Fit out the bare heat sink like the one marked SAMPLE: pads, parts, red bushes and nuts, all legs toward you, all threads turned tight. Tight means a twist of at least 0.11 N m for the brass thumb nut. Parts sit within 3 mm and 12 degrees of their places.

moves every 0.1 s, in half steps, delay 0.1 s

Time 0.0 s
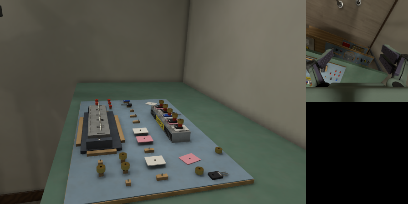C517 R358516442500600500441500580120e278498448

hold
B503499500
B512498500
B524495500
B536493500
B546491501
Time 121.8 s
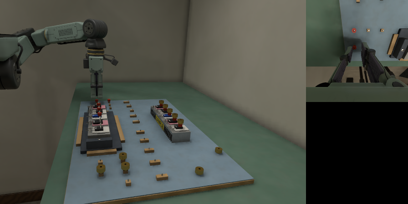C517 R446559459500600499525499403025e362513491

hold
hold
hold
hold
R499510498
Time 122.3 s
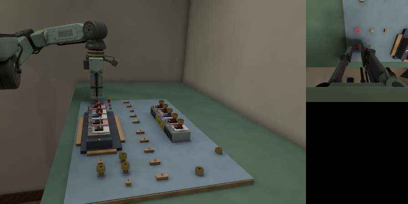C517 R445559460500600500526500403025e362513491

R499518498
R500518500
R500514500
R500510500
hold
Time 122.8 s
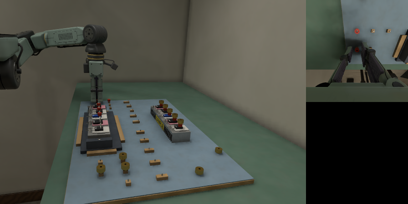C517 R445563460500600500525500403025e361515491

hold
R500500500500500500483
hold
hold
hold
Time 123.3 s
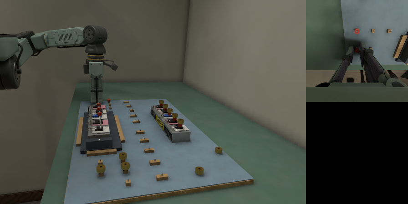C517 R445563460500600500525500403014e361515491

hold
hold
hold
R500494500
R502486496
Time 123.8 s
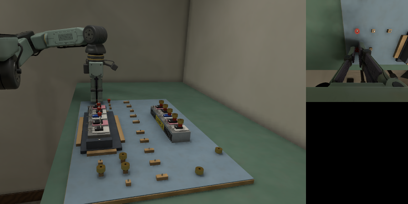C517 R445563460500600500525500403009e361515491

R505474483
R509466470
R516464446
R524464424
R526464412
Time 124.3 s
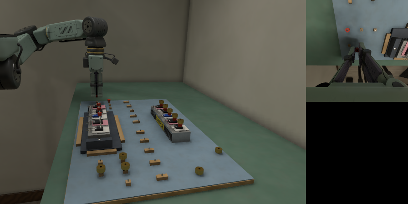C517 R448556451500600500525500403009e366510491

R528464408
R528464405
R530466406
R530468404e595468484
R530474406e608494487
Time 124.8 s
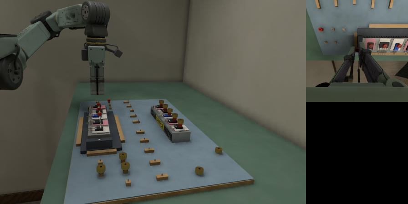C517 R455546426500600501525501403009e387495488

R528486408e618512487
R528496408e615506476
R528508408e614510466
R528514408e605502458
R528518413e593500453
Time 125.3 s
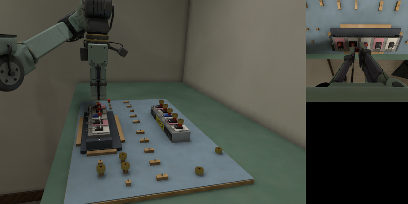C517 R462545401499600500525500403009e417495482

R524518421e589514454
R516516443e564520468
R511510466
R506506485
R502506496
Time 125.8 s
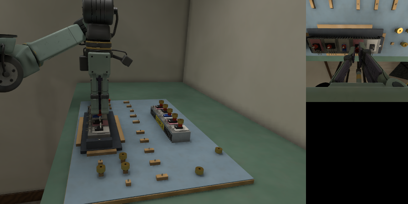C517 R466548385500600500526500403009e437497471

R500504500
hold
hold
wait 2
R501504502
R501510502
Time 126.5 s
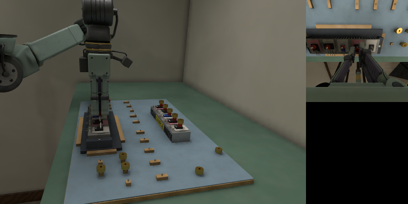C517 R466549385500600500525500403009e437497471

R500512500
R500510500
R500510500
R500510500
R500510500
